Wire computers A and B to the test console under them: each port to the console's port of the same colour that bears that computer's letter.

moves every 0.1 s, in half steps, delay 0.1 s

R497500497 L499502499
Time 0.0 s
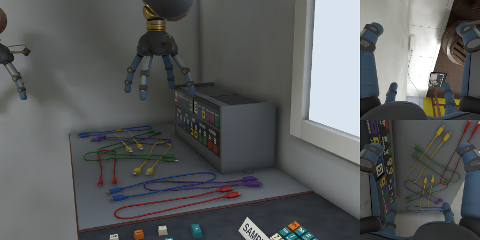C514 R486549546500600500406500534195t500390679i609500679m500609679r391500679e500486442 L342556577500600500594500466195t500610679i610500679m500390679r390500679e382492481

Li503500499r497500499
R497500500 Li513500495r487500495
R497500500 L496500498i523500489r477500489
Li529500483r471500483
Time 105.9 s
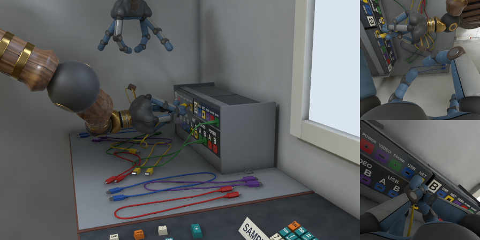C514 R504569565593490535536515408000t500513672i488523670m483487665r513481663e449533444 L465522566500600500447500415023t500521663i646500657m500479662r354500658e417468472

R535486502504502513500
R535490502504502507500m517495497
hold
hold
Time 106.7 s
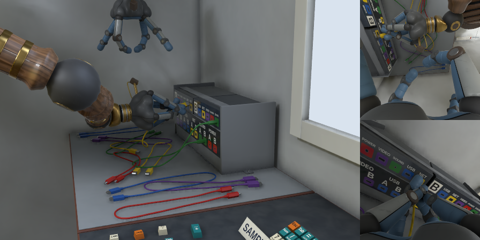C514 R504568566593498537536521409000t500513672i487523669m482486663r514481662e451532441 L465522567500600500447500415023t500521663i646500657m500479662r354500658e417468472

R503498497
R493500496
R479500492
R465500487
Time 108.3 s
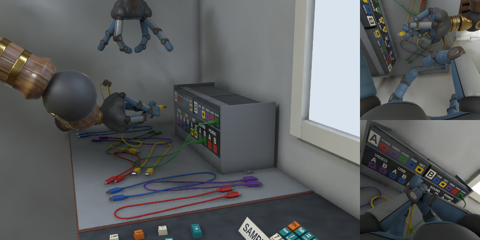C514 R482567559594497535535521409000t500511673i489522671m482489666r510482666e448537437 L465522567500600500447500415023t500521663i646500657m500479662r354500658e417468472

hold
R497498497
hold
R499500499
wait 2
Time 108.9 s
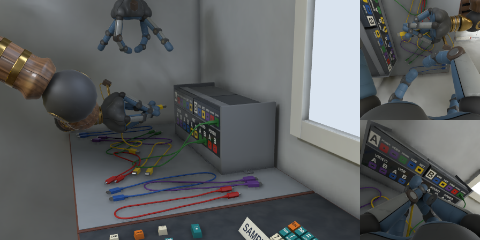C514 R482567559594497535535521409000t500511673i489522671m482489666r510482666e448537438 L465522567500600500447500415023t500521663i646500657m500479662r354500658e417468472

R488502487498496507500 L491502505
R478506474497490514500 L483504519
R467508460497484523500 L471508533
R456512448494478531500t500505497i488478493m518496498r503518499 L462510544
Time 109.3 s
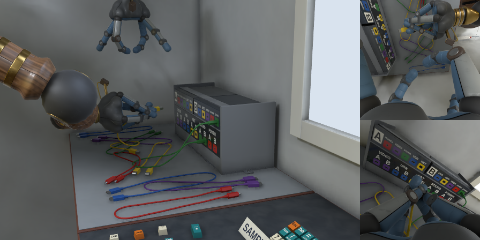C514 R479568556592504540538522410000t500511673i489522671m482489666r510482666e450537433 L463523570500600500447500415023t500521663i646500657m500479662r354500658e417468473

R442516434491472539500t500504498i489478495m518497499r502518500 L452512560e533502563
R432518424491466545500t500506496i486478492m518495497r505518498 L448514567e535502571
R427518421492464549500t500508495i483478489m518492495r507518496 L451512564e532502569
R425520419490464551500t500509494i482478488m518491494r508518495 L458510554e528500564
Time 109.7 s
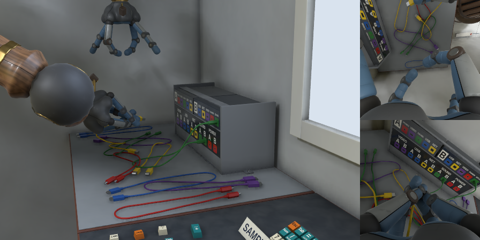C514 R465572542575533557549531418000t500511673i489522671m482489666r510482666e454532410 L453525584500600499447499415023t500521663i646500657m500479662r354500658e421469480

R427522418489462552500 L468508539
R428526419489462552500 L478506524
R434532428490464551500 L490502510
R445542445491470545500 L496500501
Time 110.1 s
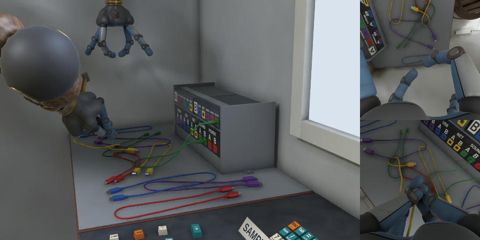C514 R448578526540559570555545430000t500512672i488522670m480488666r511483665e457517382 L447527592500600499447500415023t500521663i646500657m500479662r354500658e424469487

R471554478494480528500e528434523
R493566510497490514500e532466569
R505562523e531484581
R508548523e522498573
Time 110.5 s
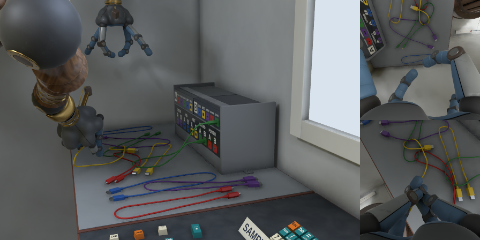C514 R441589523521567572555552435000t500512672i488523670m480488666r511483665e459504379 L447527592500600500447500415023t500521663i646500657m500479662r354500658e425469488

R507534519e512514555
R504526513t500507495i483480489m517492494r506514496e508516545
R503514506t500496501i493480496m517501500r497514501
Rt500475507i516481506m517522509r477514510
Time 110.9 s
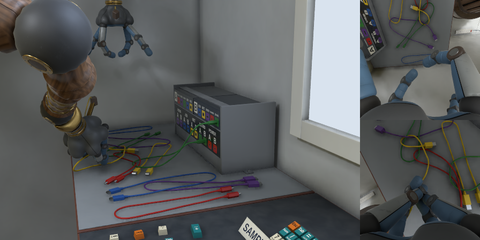C514 R443597528520567571555552435000t500513672i488523670m480488666r511483665e461507386 L447527592500600500447500415023t500521663i646500657m500479662r354500658e424469487

R499500499t500459508i538480509m517539513r462514513 L499502499
Rt500458507i542479509m517542512r462519511
R499498496t500462504i532487505m516539509r472520505
Rt500482501i515495502m508518503r488510502
